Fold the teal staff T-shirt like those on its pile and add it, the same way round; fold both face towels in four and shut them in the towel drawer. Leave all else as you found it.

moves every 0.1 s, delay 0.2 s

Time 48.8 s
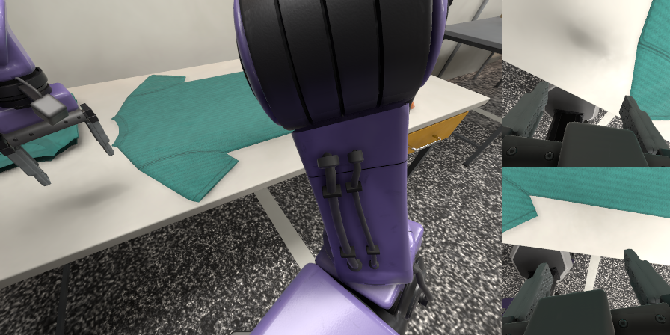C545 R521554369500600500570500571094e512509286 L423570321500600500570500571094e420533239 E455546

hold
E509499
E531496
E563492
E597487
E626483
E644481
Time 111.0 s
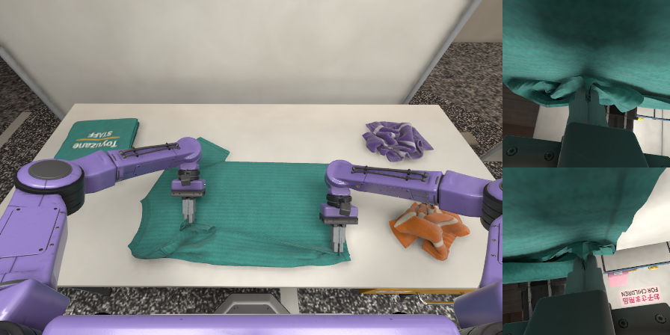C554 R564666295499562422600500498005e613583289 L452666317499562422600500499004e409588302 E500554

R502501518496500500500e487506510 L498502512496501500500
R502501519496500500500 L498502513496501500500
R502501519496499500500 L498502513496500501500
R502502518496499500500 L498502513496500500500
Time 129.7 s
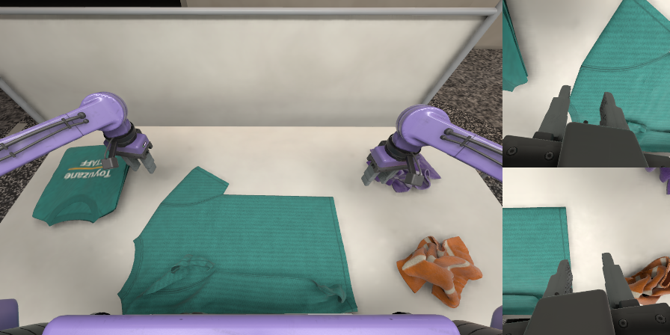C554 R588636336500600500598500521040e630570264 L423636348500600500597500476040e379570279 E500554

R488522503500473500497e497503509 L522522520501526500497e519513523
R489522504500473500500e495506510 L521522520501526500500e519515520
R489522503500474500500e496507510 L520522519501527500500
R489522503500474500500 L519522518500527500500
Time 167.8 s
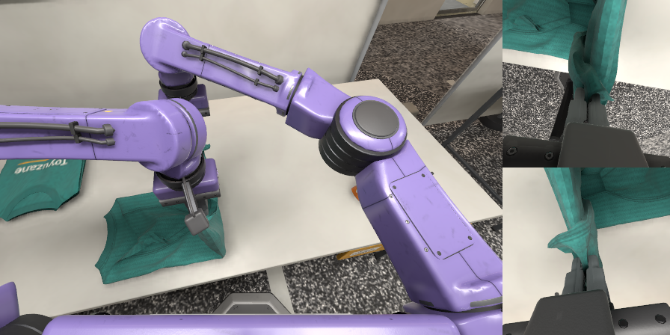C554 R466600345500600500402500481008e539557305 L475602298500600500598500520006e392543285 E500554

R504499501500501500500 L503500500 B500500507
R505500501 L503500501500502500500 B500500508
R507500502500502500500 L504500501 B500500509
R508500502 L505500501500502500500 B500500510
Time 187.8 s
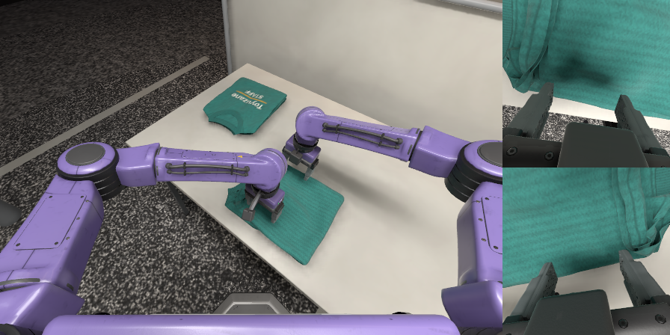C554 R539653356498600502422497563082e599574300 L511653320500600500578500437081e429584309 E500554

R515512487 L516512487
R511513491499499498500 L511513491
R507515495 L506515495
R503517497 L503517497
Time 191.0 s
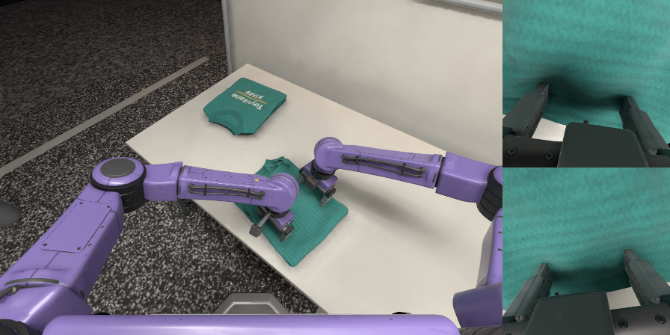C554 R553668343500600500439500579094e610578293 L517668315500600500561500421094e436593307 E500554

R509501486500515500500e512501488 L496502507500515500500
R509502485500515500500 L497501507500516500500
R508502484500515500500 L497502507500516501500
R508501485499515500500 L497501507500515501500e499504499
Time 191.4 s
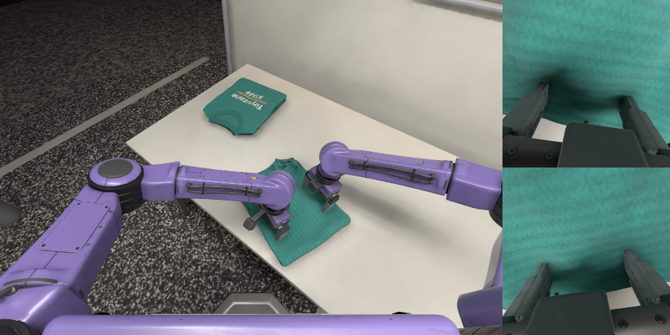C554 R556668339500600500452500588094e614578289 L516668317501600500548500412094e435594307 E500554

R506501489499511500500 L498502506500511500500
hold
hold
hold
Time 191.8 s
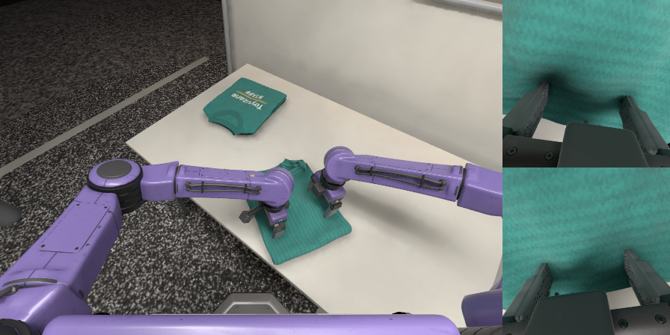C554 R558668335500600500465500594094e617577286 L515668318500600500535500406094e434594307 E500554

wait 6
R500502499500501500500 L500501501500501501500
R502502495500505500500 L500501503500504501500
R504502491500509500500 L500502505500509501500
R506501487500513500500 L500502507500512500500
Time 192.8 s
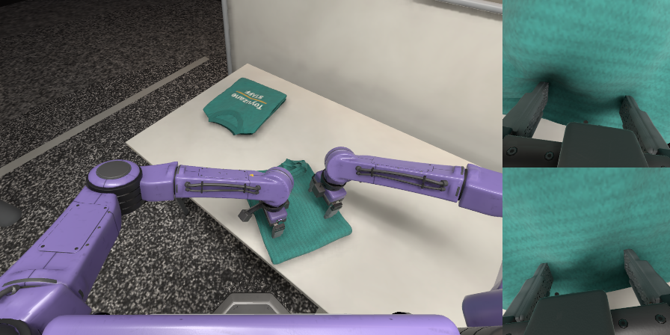C554 R559668334500600500467500594094e617577286 L516668319500600500533500405094e434595307 E500554

R506501485500514500500 L500502507500514500500
R506501484500515500500 L500501508500515500500
R505502484499515500500 L500501508500516500500e501504499
R505502484499515500500 L501501508500516500500
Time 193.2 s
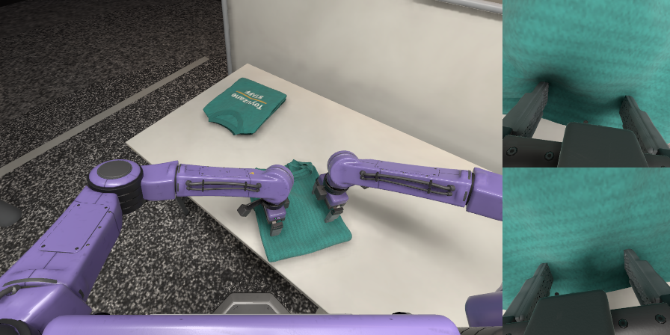C554 R560668330500600500479500598094e619577284 L515668320500600500522500402094e435595307 E500554

R504501484500515500500 L502502508500515500500
R504501483500515500500 L502502508500515500500
R503501483500515500500 L503502508500515500500
R503502483499515500500 L503501508500515500500
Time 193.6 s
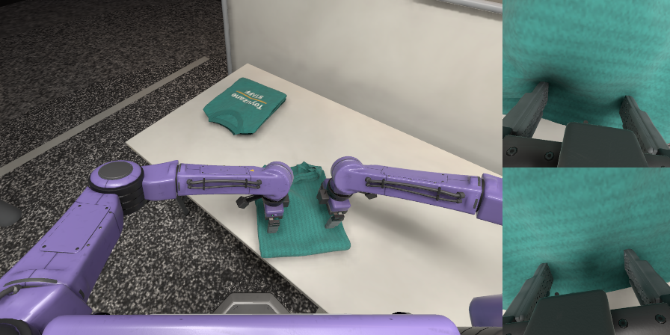C554 R561668326500600500494500600094e621576280 L516668323500600500506500400094e435595307 E500554

R502502484499516500500 L504501508500515500500e506504499
R502502484499516500500 L504501509500515500500e505506498
R502501484500516500500 L505502509500516500500
R501501483500515500500 L505502508500516500500
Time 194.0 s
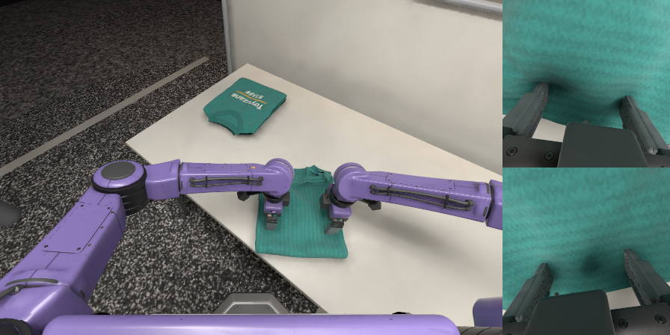C554 R562668321500600500510500599094e623576277 L517668325500600500490500401094e436595307 E500554

R501501484500515500500 L506502508500516500500
R500502484500515500500e505502491 L506502508500515500500
R499502484500515500500e505503491 L507501508500515500500
R499502484499515500500e504504492 L507501508500515500500
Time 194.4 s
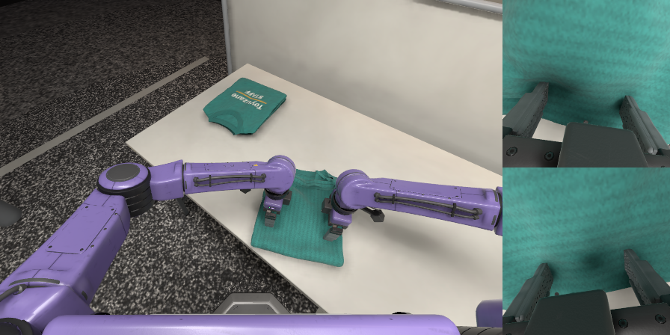C554 R562668316500600500526500596094e625576275 L518668328500600500474500404094e438597307 E500554

R498501484499515500500 L508502507500515500500
R498501485499515500500 L508502507500515500500
R498501485500515500500 L509502507500515500500
R497502485500516500500 L509501506500515500500
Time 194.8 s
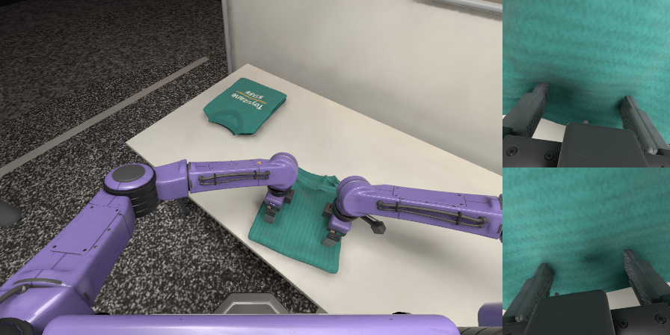C554 R562668311500600500541500591094e626576272 L520668330500600500459500409094e441597306 E500554

R497501485500515500500 L510501506500516500500e511504498
R496501486500515500500 L510501506500516500500e512505497
R496501486500514500500 L510502505500515500500
R495501488500511500500 L505502502
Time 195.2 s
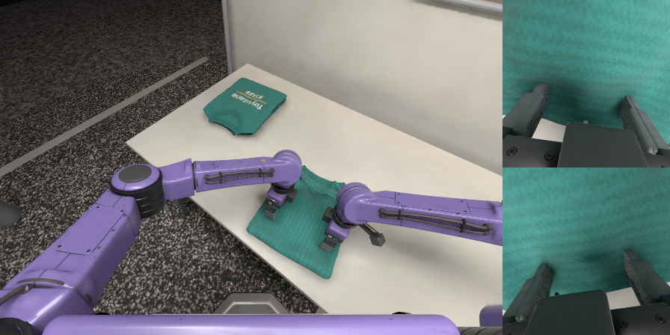C554 R561668307500600500555500583094e627576270 L523668332500600500445500417094e444597306 E500554

R494502488 L500502497500506500500
R490502487 L493501491
R487501484 L488501486
R484501481 L484501481
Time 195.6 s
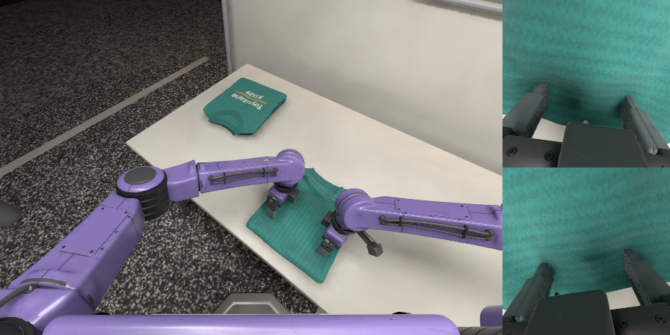C554 R559668303500600500564500577094e628577270 L524668332500600500436500423094e446598306 E500554

R482501478 L482502479
R481501477 L481502477e477502500
R481501477 L481502477e476503499
R481501477 L480502476e476503498
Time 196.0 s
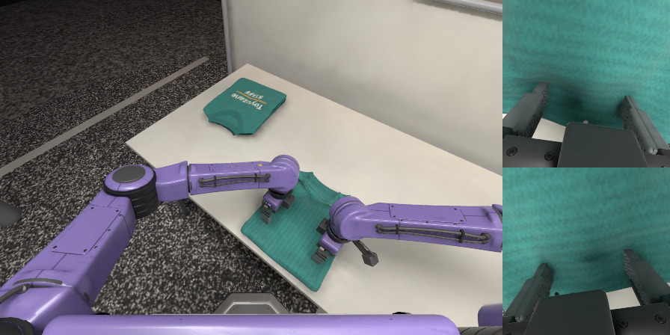C554 R555668297500600500564500577094e627577271 L520668327500600500436500423094e441598306 E500554

R481501477 L480502477e477502498
R482501479 L482501479
R484501482 L485501481
R488501485 L488501485
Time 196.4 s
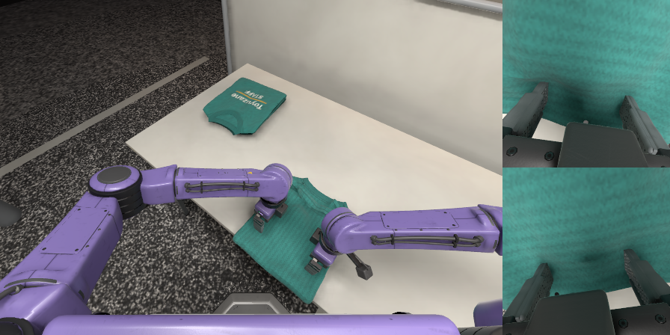C554 R549668291500600500564500577094e625578275 L514668320500600500436500423094e433598306 E500554

R491502489 L490502488
R494502492
hold
R498501498
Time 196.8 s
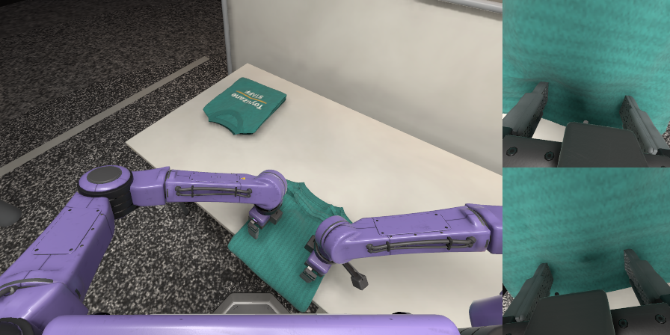C554 R545668286500600500564500577094e622579278 L511667316500600500436500423094e429597305 E500554

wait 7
R500500500 L500500499
R500495500e501497498 L500495499e500496499
R500486500e501488498 L500486499e500487499
R500476500e501479498 L500476499e499478499
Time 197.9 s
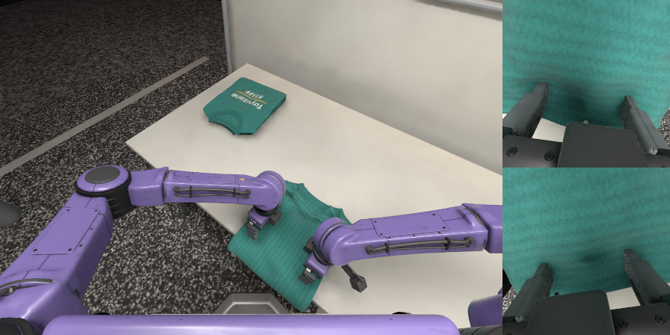C554 R545668285500600500564500577094e622579279 L510667315500600500436500423094e428597305 E500554

R500469500e501471498 L499469499e499470500
R500466500e501468499 L500466499e499467501
R500468500e500469500 L500469500e500469500
R500476500e499473501 L500476500e500474499
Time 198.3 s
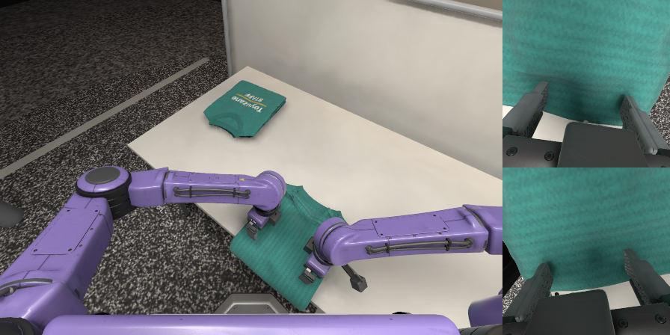C554 R545667285500600500564500577094e622580278 L510667315500600500436500423094e428598305 E500554

hold
hold
hold
hold
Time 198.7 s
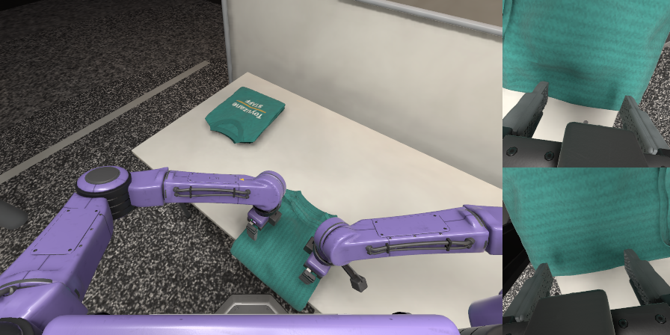C554 R545668285500600500564500577094e622580279 L510668315500600500436500423094e428598305 E500554

hold
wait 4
R499499501 L499500500
R495497506500497500500 L494497502500497500500
R490494513500493500500 L487495503500494500500
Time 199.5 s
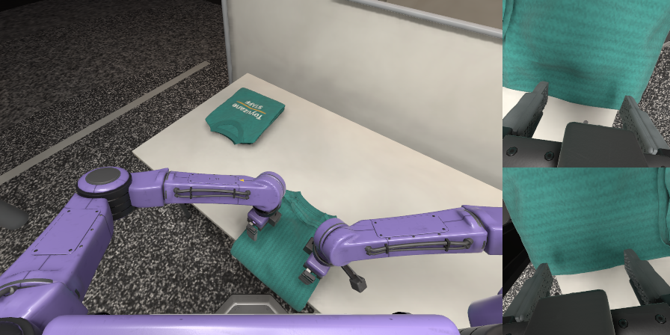C554 R545668285500600500564500577094e622580278 L510668315500600500436500423094e428598305 E500554

R485492521500489500500 L479492505500490500500
R480490527500487500500 L473490507500487500500e474492497
R477488532500485500500 L469488508500484500500e470491495
R475486534500483500500 L466487509500482500500e468490494
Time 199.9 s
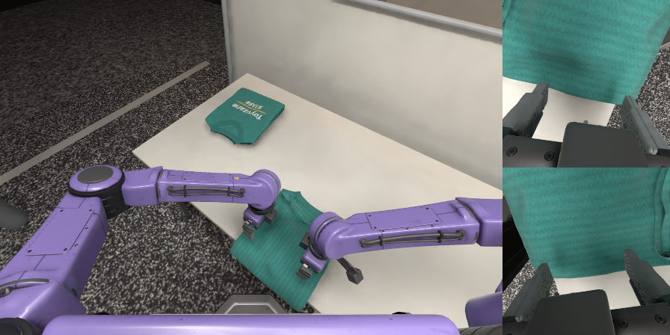C554 R542667289500600500559500581094e620580282 L506667316500600500441500419094e425597305 E500554

R473485537500481500500 L463486510500481500500e467487493
R472485538500480500500 L462485510500481500500e465486491
R471485539500480500500 L461485510500480500500e465486489
R471484540500480500500 L461485510500480500500e467486488
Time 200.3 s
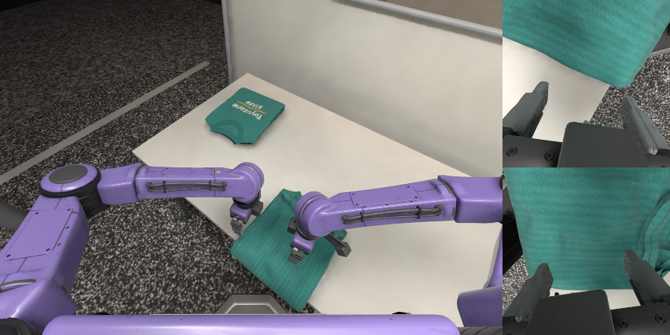C554 R535662300500600500543500590094e613577290 L495662319500600500457500410094e416593303 E500554

R472484539500481500500 L461485510500480501500e468487487
R473485538500481500500 L463485509500481501500
R474486535500482501500 L465486509500482501500
R476487533500483501500e476499514 L467488508500484500500
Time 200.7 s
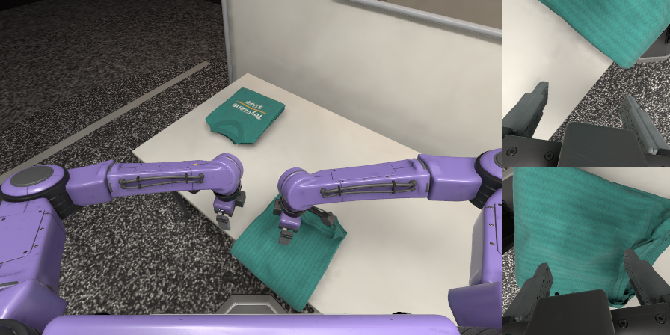C554 R526658312501600500523500597094e604575297 L484658322500600500477500403094e405589300 E500554

R479488529500486500500e481501511 L471489508500486500500
R483490524500488500500 L475491506500488500500
R488493516501492500500 L483494504
R494497509 L491496502500495500500
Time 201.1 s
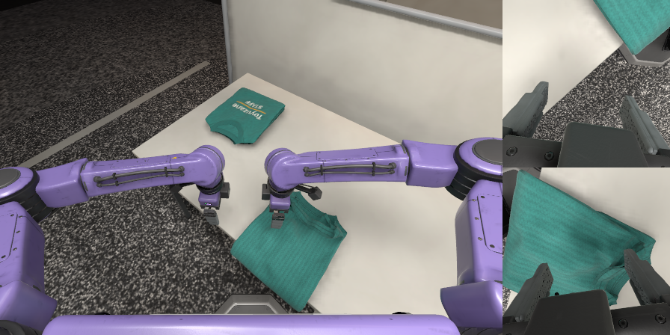C554 R519654322500600499505501600094e597574302 L474654324500600501494501400094e397585295 E500554

hold
hold
R500500500 L500500500
hold
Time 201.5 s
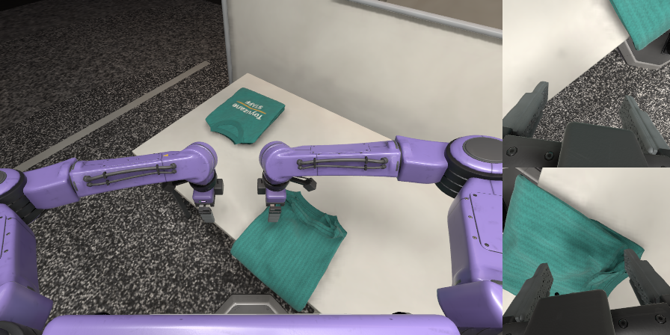C554 R516653325500600500500500600094e594574303 L470653325500600501500501400094e394584293 E500554

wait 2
B500500498
B500500493
B500500485
B500500476
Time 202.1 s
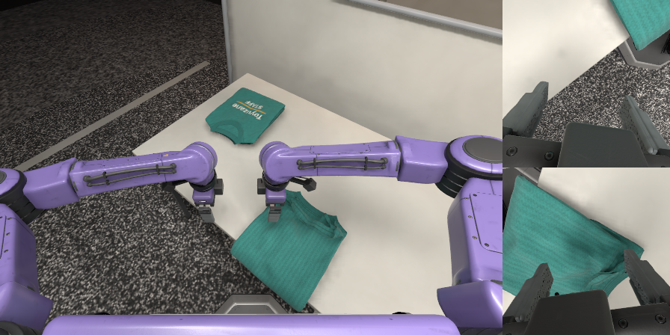C554 R516653325500600500500500600094e594574303 L470653325500600501500501400094e394584293 E500554

R501500500 B500500468
L502500500 B500500460
B500500453
R501500500 B500500446
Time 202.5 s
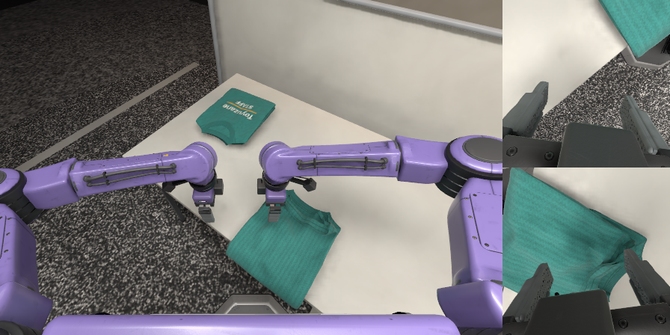C554 R516653325500600500500500600094e594574303 L470653325500600501500501400094e394584293 E500554

B500500439
B500500433
L501499500 B500500428
R501500499 B500500424
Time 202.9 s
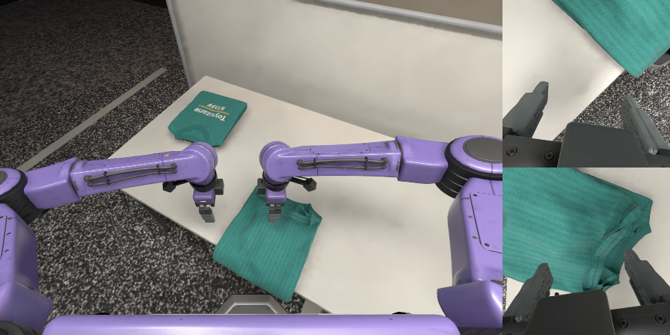C554 R516653325500600500500500600094e594574303 L471653325500600501500501400094e394584293 E500554

B500500420
B500500417
B500500414
R501499500 B500500412
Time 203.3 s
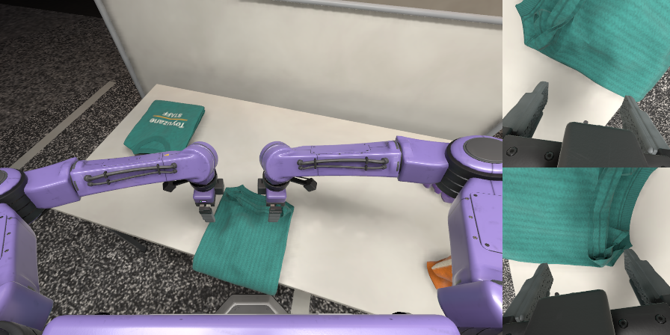C554 R517653325500600500500500600094e594574303 L471653325500600501500501400094e394584293 E500554

L501500500500501500500 B500500411
B500500411
B500500412
L500500499 B500500414
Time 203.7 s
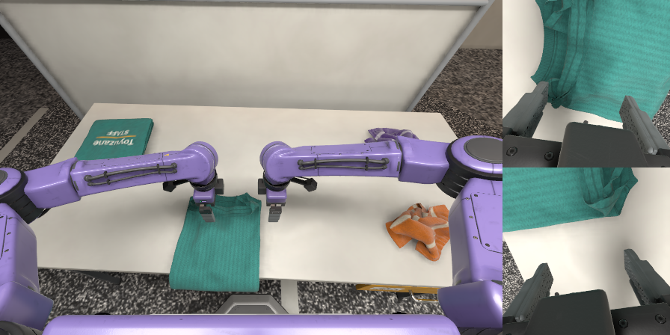C554 R517653325500600500500500600094e594574303 L471653325500600500500500400094e394584294 E500554

B500500416
B500500419
B500500422
B500500427
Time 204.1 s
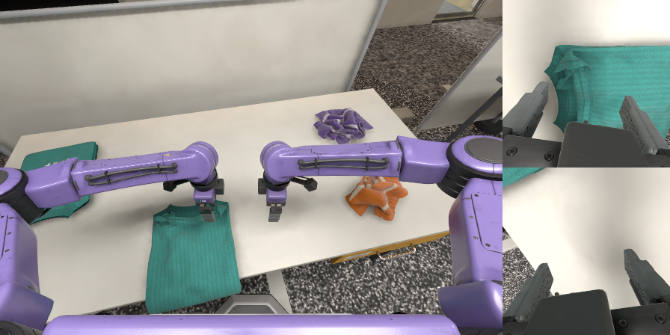C554 R517653325500600500500500600094e596574300 L471653325500600500499500400094e396584297 E500554

B500500432
R499500499 B500500439
L499500500 B500500445
B500500452
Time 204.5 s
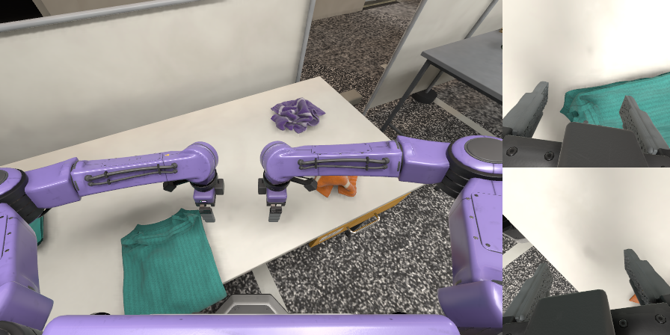C554 R517653325500600500500500600094e594574303 L471653325500600500499500400094e394584294 E500554

R499500500 B500500459
B500500466
L499500499500499500500 B500500474
R499500500 B500500482
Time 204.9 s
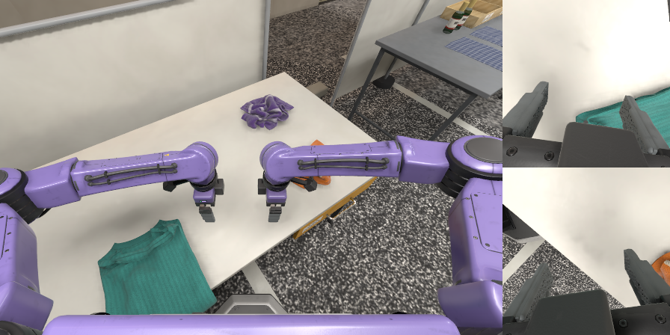C554 R516653325500600500500500600094e594574303 L471653325500600500499500400094e394584294 E500554

L498500499 B500500491
B497500501
R499500500 B490500514
B481499529
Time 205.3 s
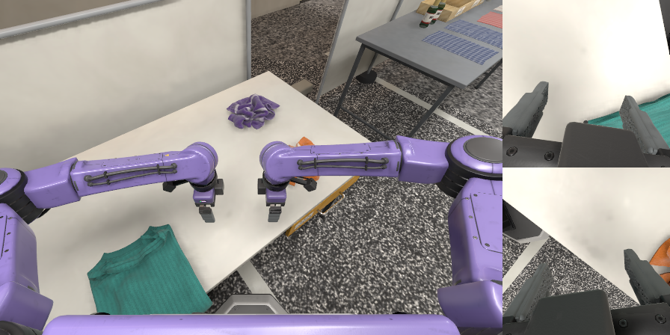C554 R516653325500600500500500600094e594574303 L470653325500600500500500400094e394584294 E500554

R498498497 B471499543
L498498497 B462498554
R498498497 L498498497 B454497563
R499499498500499500500 B449497572
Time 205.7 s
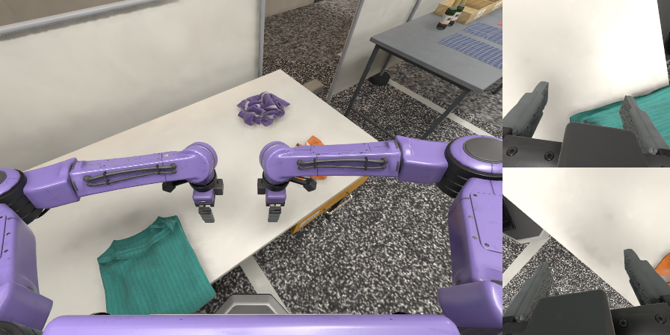C554 R516653325500600500500500600094e593574302 L470653325500600500500500400094e393584292 E500554

B446496576
B444496579
R500500500 B444496580
B445496575
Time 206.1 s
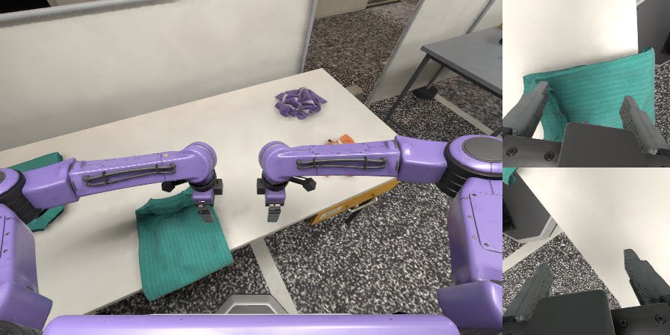C554 R516653325500600500499500600094e594574303 L470653325500600500500500400094e394584293 E500554

B449496571
B455497563
B462498552
R502501502 B470498540
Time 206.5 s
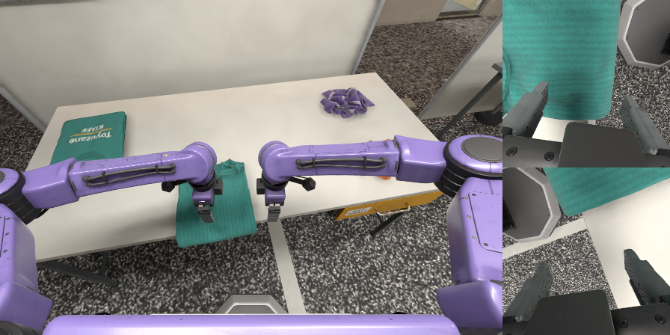C554 R516653326500600500499500600094e594574304 L470653325500600501500501400094e394584294 E500554

L502501502 B480499528
B490499514
R502501502500501500500 L502501502
L502501503
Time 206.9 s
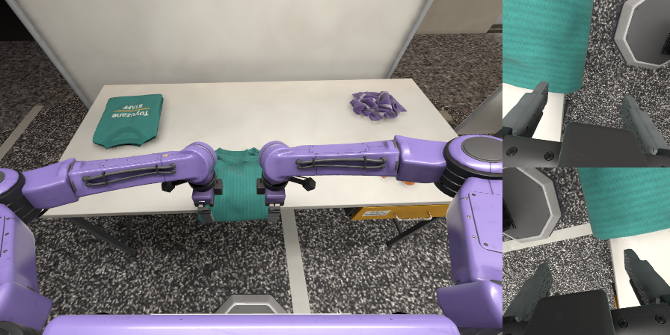C554 R516653326500600500499500600094e593574305 L470653326500600501500501400094e394584294 E500554

hold
hold
hold
R498504495507500500500 L496504494507500500500 B500500500
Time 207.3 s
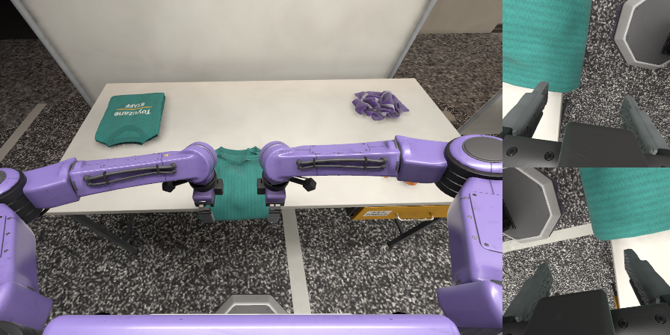C554 R516653325500600500500500600094e593574303 L470653325500600500500500400094e393583293 E500554

R497510492514500500500 L492510491514500500500
R496514488520499500500 L490514487520500500500
R495514486522499500500e499505500 L489515485522499500500
R494514485523499501500e496508501 L489514484523499500500
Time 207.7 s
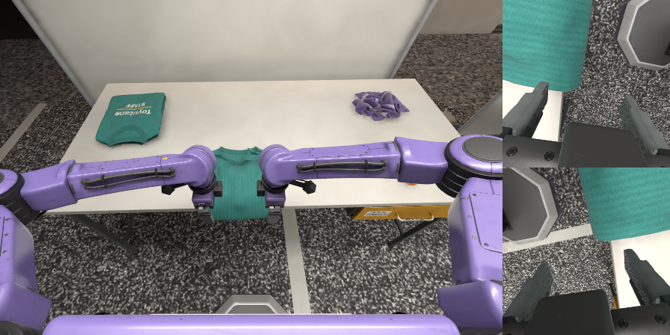C554 R516654325501600505500495600094e594574303 L469654324500600505500505400094e392584292 E500554

R494515486523499501500e492511503 L490515485523499500500
R495516488523499501500e489513504 L491515487523500500500
R495516489523499501500e485516505 L492516488523500500500
R496515491524500501500e484519505 L493516490523500500500
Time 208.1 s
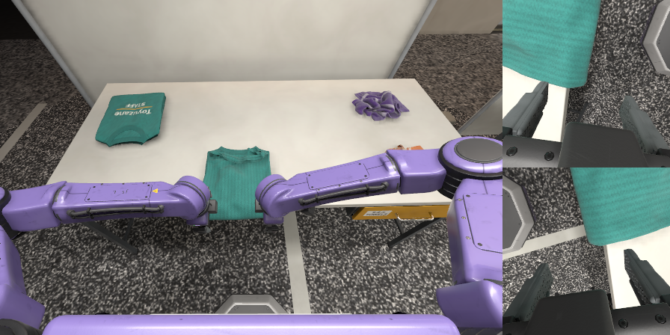C554 R515658321500596529499471596094e593576304 L466658320500596529501529404094e387587286 E500554

R496516492524500501500e481525504 L494516491524500500500
R497516494524499501500 L495516493524500500500
R498516496523499501500 L497516495524500501500
R499516497524499500500 L499516498524499501500
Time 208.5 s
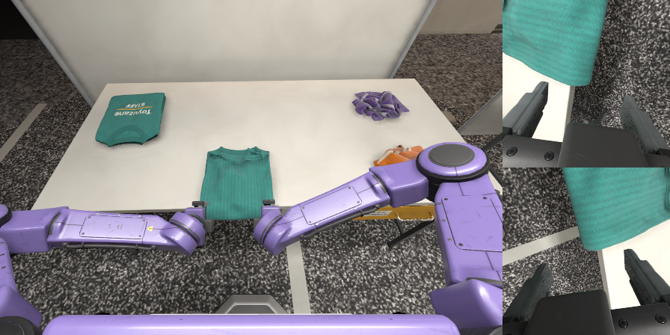C554 R513664318500586552499448586094e588581305 L463664317499586552501552414094e384592281 E500554

R499516499525500500496 L501516498524499500495e513523502
R499517499525500501500 L502517498525500500500e528509526
R499517500525500501497 L501517499525500500493e539501540
R500518499525500501500 L500517501526501501500e547503543
